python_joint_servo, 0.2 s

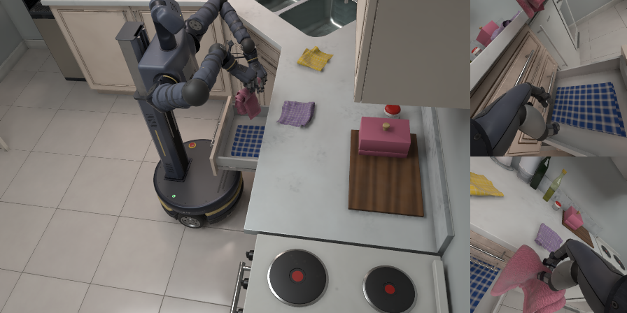R joints 129 31 -100 133 -99 87 -74, 413 -72 1011, 9 -2 -100, 99 -9 9, 5, tips 22 31 125, 26 52 126, 6 48 125, -10 43 56, -22 42 51. L joints 59 83 -88 132 69 -31 -3, 366 227 748, 3 -4 -100, -58 82 -5, 41, tips 15 -19 124, 24 -75 126, 6 -75 125, -10 -40 66, -22 -39 60. Torso joints 573. Base. Camera 765 -1379 2196, -22 60 -77, 97 21 -11
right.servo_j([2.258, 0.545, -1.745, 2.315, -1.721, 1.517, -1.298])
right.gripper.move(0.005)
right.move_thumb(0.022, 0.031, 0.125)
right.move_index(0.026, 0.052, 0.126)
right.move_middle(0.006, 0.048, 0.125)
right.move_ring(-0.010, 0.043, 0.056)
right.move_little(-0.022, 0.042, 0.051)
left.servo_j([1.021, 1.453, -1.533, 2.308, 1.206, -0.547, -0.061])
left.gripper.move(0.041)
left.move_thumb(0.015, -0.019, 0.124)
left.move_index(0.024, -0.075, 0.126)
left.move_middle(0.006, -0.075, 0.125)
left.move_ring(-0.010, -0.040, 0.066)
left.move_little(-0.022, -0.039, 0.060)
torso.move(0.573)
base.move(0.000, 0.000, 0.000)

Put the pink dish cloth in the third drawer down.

right.servo_j([2.209, 0.482, -1.752, 2.345, -1.788, 1.480, -1.253])
right.gripper.move(0.000)
right.move_thumb(0.021, 0.076, 0.102)
right.move_index(0.016, 0.028, 0.114)
right.move_middle(0.003, 0.030, 0.112)
right.move_ring(-0.010, 0.042, 0.056)
right.move_little(-0.021, 0.041, 0.052)
left.move_thumb(0.015, -0.018, 0.124)
left.move_little(-0.021, -0.039, 0.060)
